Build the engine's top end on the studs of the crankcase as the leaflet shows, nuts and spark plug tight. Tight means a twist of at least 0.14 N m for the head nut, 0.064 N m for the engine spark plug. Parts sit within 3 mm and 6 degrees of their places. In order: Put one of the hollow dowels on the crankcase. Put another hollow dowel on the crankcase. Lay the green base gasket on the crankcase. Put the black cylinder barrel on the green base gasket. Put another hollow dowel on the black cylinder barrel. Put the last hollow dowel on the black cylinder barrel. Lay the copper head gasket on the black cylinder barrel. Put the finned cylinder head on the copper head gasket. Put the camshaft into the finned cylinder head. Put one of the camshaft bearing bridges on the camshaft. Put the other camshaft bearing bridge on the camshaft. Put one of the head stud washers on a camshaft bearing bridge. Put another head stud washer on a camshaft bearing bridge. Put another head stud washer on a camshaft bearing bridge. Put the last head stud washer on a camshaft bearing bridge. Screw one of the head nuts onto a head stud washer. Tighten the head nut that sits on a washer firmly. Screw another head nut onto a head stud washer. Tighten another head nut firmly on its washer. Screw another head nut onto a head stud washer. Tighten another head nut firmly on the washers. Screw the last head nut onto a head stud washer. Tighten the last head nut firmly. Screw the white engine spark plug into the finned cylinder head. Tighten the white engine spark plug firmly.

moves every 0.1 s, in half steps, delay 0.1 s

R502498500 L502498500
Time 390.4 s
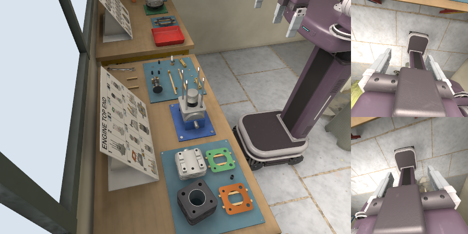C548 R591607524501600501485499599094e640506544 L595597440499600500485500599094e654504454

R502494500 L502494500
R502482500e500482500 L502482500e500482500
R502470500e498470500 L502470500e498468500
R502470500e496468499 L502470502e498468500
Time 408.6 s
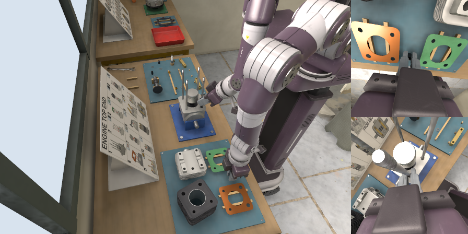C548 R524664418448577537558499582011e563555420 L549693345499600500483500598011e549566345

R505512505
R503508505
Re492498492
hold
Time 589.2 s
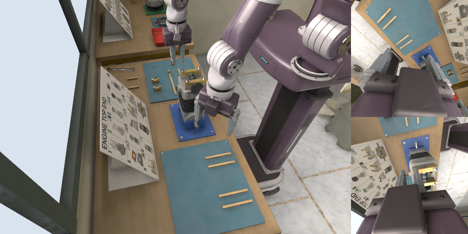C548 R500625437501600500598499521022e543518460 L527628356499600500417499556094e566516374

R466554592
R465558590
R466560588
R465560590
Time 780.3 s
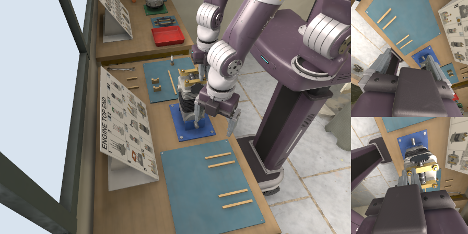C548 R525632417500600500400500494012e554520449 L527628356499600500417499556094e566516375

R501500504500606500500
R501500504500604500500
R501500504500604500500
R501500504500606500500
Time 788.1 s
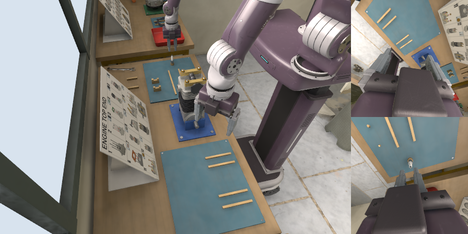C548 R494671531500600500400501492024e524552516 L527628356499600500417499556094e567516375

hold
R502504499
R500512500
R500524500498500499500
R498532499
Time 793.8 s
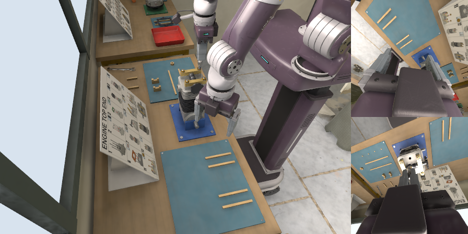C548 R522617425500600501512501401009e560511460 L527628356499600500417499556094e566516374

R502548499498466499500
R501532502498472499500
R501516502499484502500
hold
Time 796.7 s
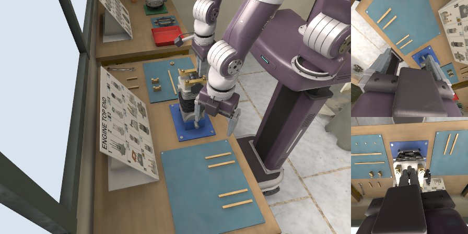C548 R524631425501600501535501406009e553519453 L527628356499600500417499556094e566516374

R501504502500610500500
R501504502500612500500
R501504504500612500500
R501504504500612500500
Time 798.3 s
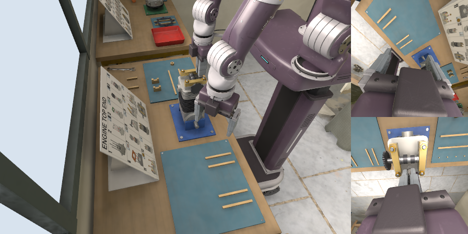C548 R523632425500600500477500597009e553518453 L527628356499600500417499556094e566516374

R505502505501612498500
R505502505501612498500
R505502504501614498500
R505502504500614500500
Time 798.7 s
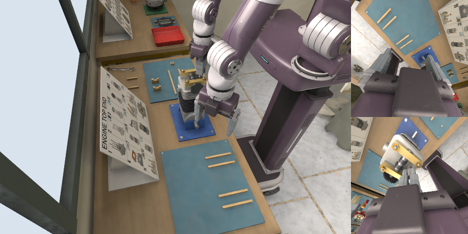C548 R523632425501600500557499582009e553518454 L527628356499600500417499556094e566516374

R505502504500612500500
R503502503501612498500
R503502503501612498500
R503502503501604498500
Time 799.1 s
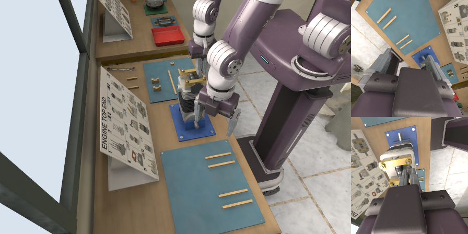C548 R523632425501600500599499512009e553518454 L527628356499600500417499556094e566516374

R503502503500564500500
R501502502500524500500
hold
hold
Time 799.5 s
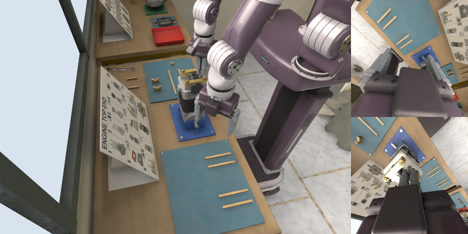C548 R523632425501600500593499463009e553518454 L527628356499600500417499556094e566516374

R501502502500500500510
R501502502500500500509
hold
hold
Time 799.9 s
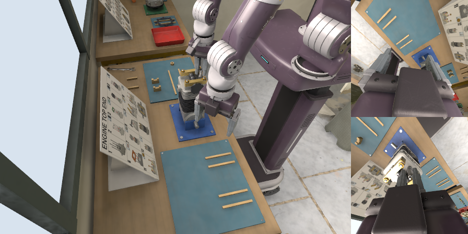C548 R523632425501600500593499463018e553519453 L527628356499600500417499556094e566516374

R503498503500492500500
R504498501500454500500
R502498501500412500500
R500498500500392500500
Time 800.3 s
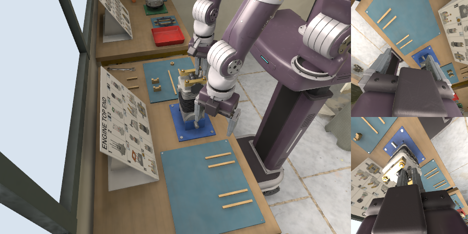C548 R523632425501600500597499477018e553519453 L527628356499600500417499556094e567516375

R501498502500390500500
R501498502500390500500
R501498502498390499500
R501498502498390499500
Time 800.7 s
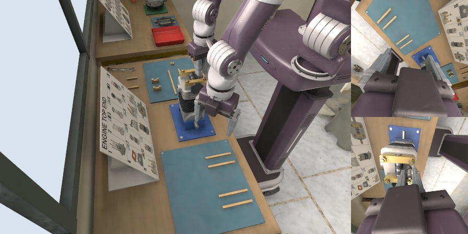C548 R523632425501600501583499556018e553519453 L527628356499600500417499556094e566516374

R503498503500388500500
R503500503500388500500
R502500501498390499500
R502498501498390499500
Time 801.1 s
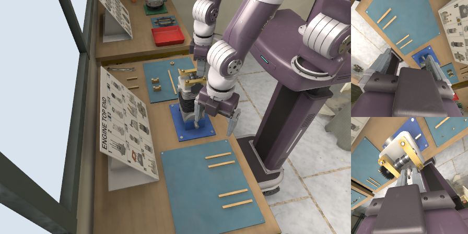C548 R523632425501600501514499599018e553519453 L527628356499600500417499556094e566516374

R501498502499390502500
R501498502499388502500
R501498502500388500500
R501498502500390500500
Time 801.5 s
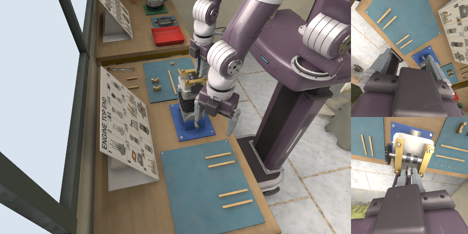C548 R523632425501600500436500577018e553518453 L527628356499600500417499556094e566516374

R501498502500390500500
R501498502500390500500
R502498501499390502500
R502500501498390501500
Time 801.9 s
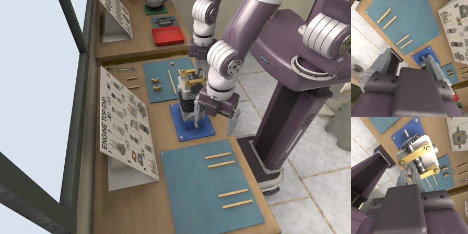C548 R523632425501600501400501504018e553519453 L527628356499600500417499556094e566516374

R501500502500390500500
R501498502500390500500
R501498502500388500500
R501498502500388500500
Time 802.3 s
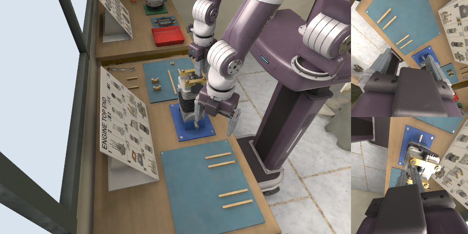C548 R523632425501600501430501429018e553519453 L527628356499600500417499556094e566516374

R501498502498388501500
R502498501498390501500
R501498502500398500500
R501498502500434500500
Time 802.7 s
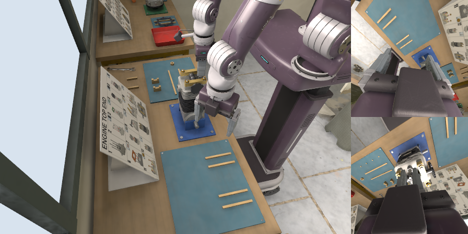C548 R523632425501600501506500400018e553518453 L527628356499600500417499556094e566516374

hold
hold
R501498502500500500482
hold
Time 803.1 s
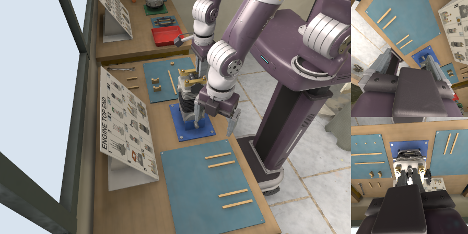C548 R523632425501600501534500406018e553519453 L527628356499600500417499556094e566516374

hold
hold
R501500502500508500500
R501500502500548500500
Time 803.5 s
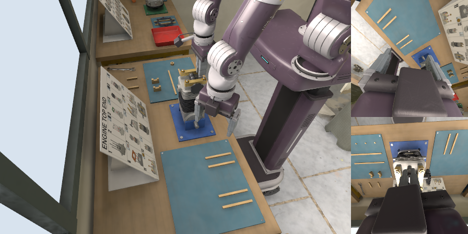C548 R523632425501600501535500406008e553519453 L527628356499600500417499556094e566516374

R501500502500590500500
R501500502500606500500
R501500504500610500500
R501500504500612500500
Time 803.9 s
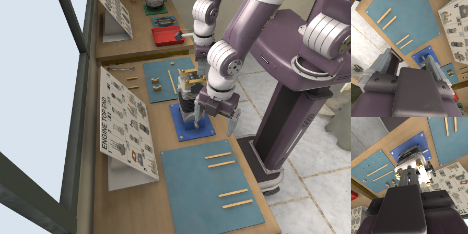C548 R523632425501600500480501402008e553519453 L527628356499600500417499556094e566516374

R501500504500612500500
R503500505500612500500
R503500505501610498500
R503500505501610498500
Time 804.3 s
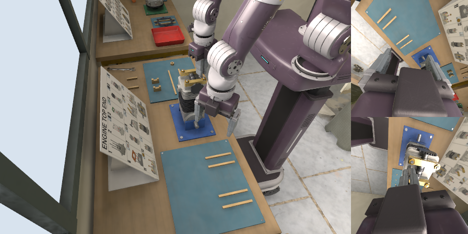C548 R523632425500600500414501450008e553518454 L527628356499600500417499556094e566516374

R503500505502610499500
R503500505502610499500
R503500505501610498500
R503500505500612500500
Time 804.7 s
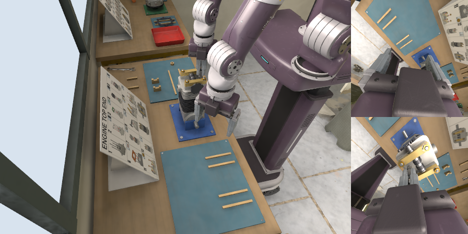C548 R523632425501600501404500530008e553518453 L527628356499600500417499556094e566516375

R503500505501612498500
R503500505501612498500
R503500505501612498500
R503500505501610498500
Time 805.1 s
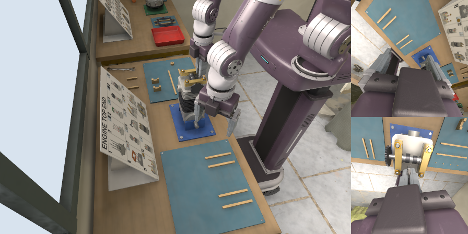C548 R523632425501600500459500591008e553518453 L527628356499600500417499556094e566516374

R503500503501610498500
R503500503500610500500
R503500503500612500500
R503500503501610498500
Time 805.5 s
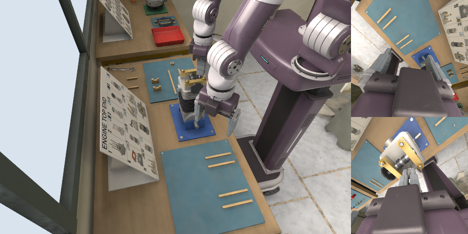C548 R523632425501600500540500592008e553518453 L527628356499600500417499556094e566516374

R503500503501612498500
R503500503501612498500
R503500503501610498500
R503500503500610500500
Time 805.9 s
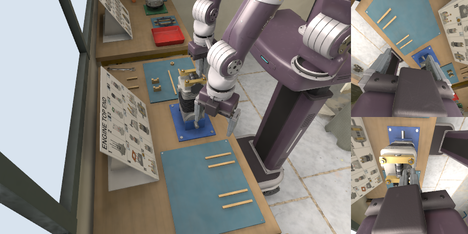C548 R523632425501600500595499531008e553518453 L527628356499600500417499556094e566516375

R503500503502604501510
R503500503501564498500
R501500502500522500500
R499498502
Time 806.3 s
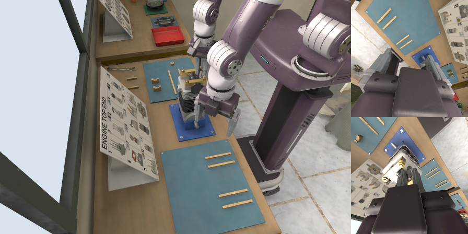C548 R523632425501600501593499464018e553518453 L527628356499600500417499556094e566516375

hold
hold
hold
hold
R501498502500454500500
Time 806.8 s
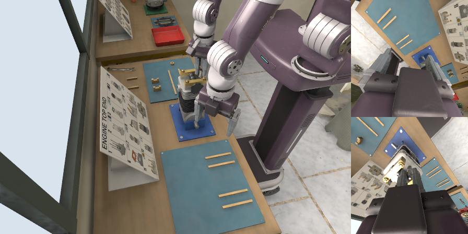C548 R523632425501600501593500463018e553518453 L527628356499600500417499556094e566516374

R501498502498408499500
R502498501498390499500
R501498502500388500500
R501498502500388500500
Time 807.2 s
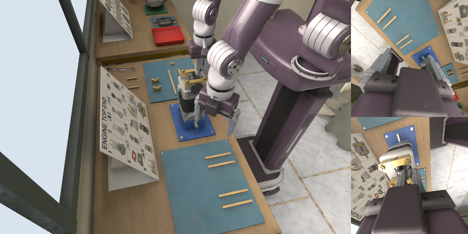C548 R523632425501600500596499527018e553518453 L527628356499600500417499556094e566516374

R501500502500390500500
R501500502500390500500
R504498501498390499500
R504498501498390499500
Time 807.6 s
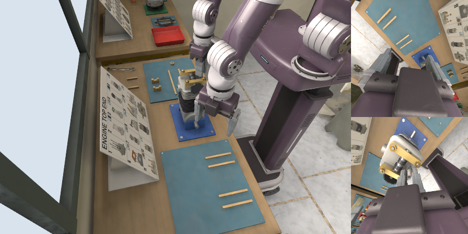C548 R523632425501600501544499590018e553519453 L527628356499600500417499556094e566516374

R501498502500388500500
R501498502500388500500
R501500502500390500500
R501500502500390500500
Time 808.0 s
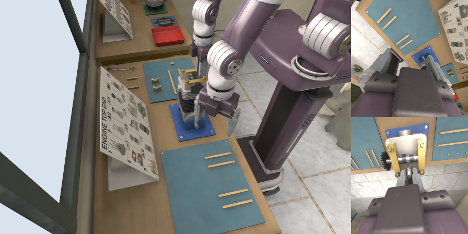C548 R523632425501600501463500593018e553519453 L527628356499600500417499556094e566516374

R501498502498390499500
R501498502498390499500
R501498502499388502500
R501498502499390502500
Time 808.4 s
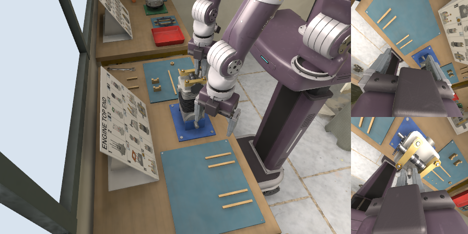C548 R523632425501600501406501535018e553519453 L527628356499600500417499556094e566516374

R502498501500390500500
R502500501500388500500
R501500502499388502500
R503498503498390501500
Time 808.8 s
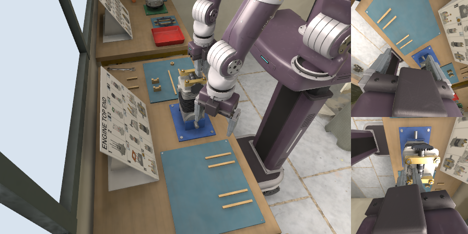C548 R523632425501600501412501453018e553519453 L527628356499600500417499556094e566516374

R503498503498390499500
R501498502500390500500
R499498502499390502500
R501498502499390502500
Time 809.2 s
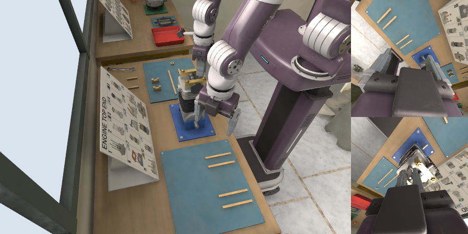C548 R523632425501600501475501403018e553519453 L527628356499600500417499556094e566516374

R503500503500396500500
R502500501500434500500
hold
hold
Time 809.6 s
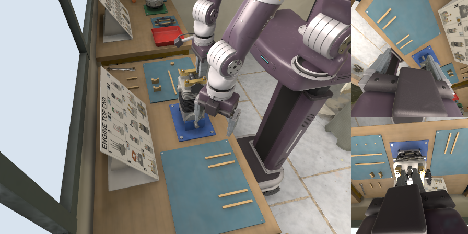C548 R523632425501600501534501406018e553519453 L527628356499600500417499556094e566516374

R501498502500500500482
hold
hold
hold
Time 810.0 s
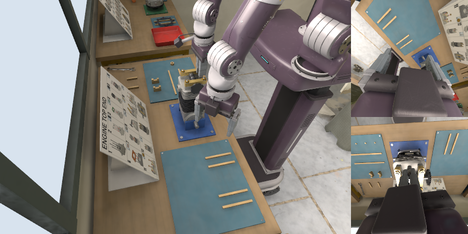C548 R523632425501600501535501406009e553519453 L527628356499600500417499556094e566516374

R501498502500508500500
R501498502500548500500
R501498502500590500500
R501498502500608500500
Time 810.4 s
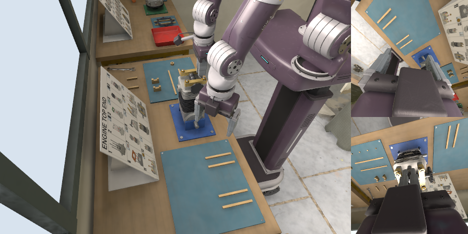C548 R523632425501600501511501401008e553519453 L527628356499600500417499556094e566516374

R501498504500610500500
R501498504500610500500
R501498504500610500500
R503498505500610500500
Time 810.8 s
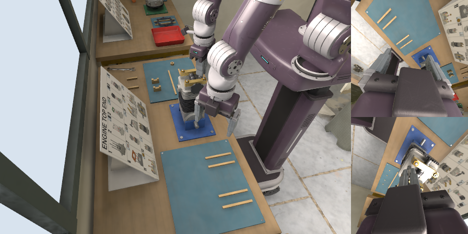C548 R523632425501600500434501425008e553519453 L527628356499600500417499556094e566516374

R503498505500612500500
R503498505501612498500
R503498505501610498500
R503498505500610500500
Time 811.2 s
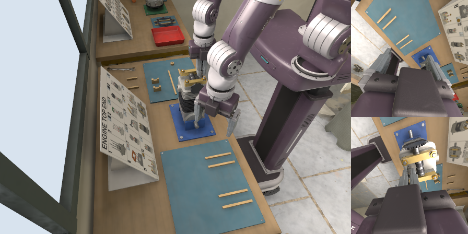C548 R523632425501600500400501499008e553519453 L527628356499600500417499556094e566516375

R503498505501612498500
R503498505501610498500
R503498505501610498500
R503498505501610498500
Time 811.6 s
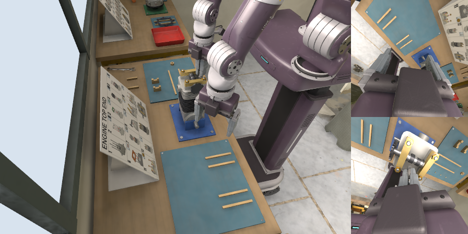C548 R523632425501600500432500574008e553519453 L527628356499600500417499556094e566516375

R503498505501610498500
R503498505501612498500
R503498503501610498500
R503498503501610498500
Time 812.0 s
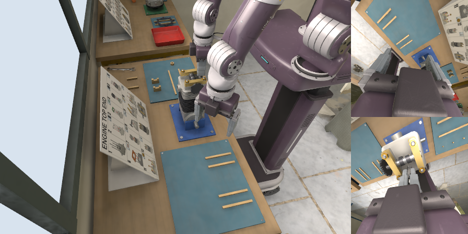C548 R523632425501600500510500599008e553519453 L527628356499600500417499556094e567516375

R503498503501610498500
R503498503500612500500
R503498503500610500500
R503498503501610498500
